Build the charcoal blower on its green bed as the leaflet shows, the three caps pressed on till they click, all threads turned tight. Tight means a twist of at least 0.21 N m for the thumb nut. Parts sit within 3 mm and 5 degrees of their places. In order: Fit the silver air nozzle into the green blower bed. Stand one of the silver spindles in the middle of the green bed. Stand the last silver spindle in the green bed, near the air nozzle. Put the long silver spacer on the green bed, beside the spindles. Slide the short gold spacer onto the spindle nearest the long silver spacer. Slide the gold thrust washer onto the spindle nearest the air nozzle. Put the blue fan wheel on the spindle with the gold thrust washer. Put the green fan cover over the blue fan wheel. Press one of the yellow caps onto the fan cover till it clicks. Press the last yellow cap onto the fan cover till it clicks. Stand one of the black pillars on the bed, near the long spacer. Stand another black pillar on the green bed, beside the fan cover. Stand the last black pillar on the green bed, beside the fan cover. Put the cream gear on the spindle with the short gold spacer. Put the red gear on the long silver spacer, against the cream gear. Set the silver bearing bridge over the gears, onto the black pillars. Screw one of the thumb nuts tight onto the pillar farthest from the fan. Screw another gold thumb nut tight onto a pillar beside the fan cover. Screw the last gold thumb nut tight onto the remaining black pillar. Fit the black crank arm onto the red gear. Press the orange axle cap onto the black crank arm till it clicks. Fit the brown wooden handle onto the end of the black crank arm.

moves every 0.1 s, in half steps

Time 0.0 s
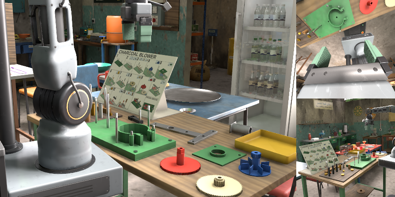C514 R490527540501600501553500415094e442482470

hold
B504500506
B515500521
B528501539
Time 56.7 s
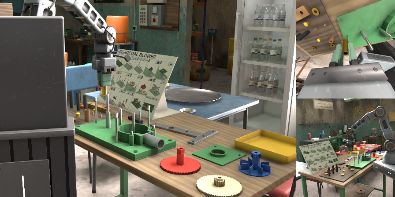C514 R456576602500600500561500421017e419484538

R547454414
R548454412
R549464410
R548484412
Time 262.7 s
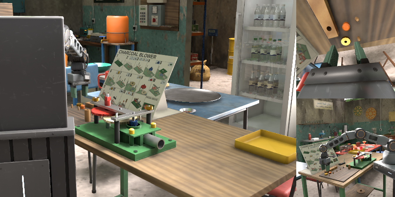C514 R414606673500600500426500433047e411529592

hold
hold
R500516500
R500532500
R500542500500498500500
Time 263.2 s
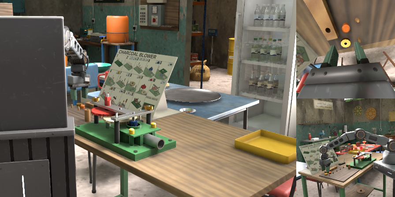C514 R414610673500600500426500433047e411531593

R500542500
R500534500
R500520500
R500508500
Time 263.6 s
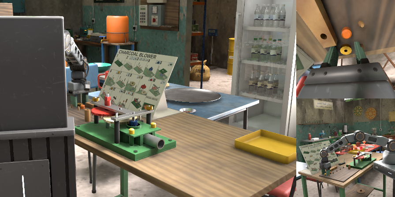C514 R414617673500600500427500432047e411534594

R500502500
hold
R500500500500500500494
hold
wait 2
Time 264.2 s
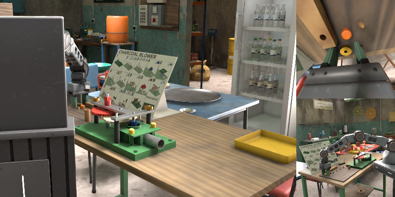C514 R414618673500600500427500432047e411535594

hold
R500500500500500500494
hold
R500500500500500500494
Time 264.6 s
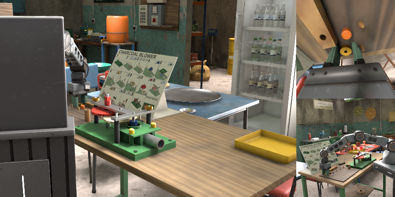C514 R414618673500600500427500432035e411535594

hold
R500500500500500500494
hold
hold
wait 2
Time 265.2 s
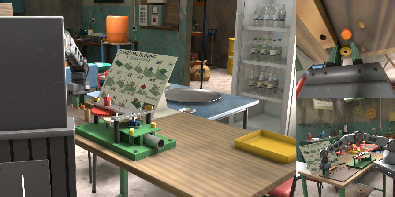C514 R414618673500600500427500432029e411535594

R501480498500498500500
R502456494500492500500
R509432480500474500500
R516422462500456500500
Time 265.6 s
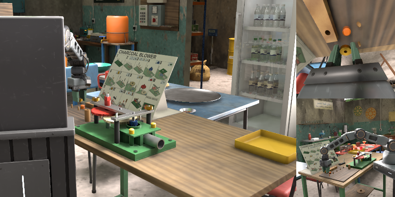C514 R415609671500600500434500425029e411528591

R526426440499444502500
R535440424499438502500
R538456417499434502500
R540466413498430499500
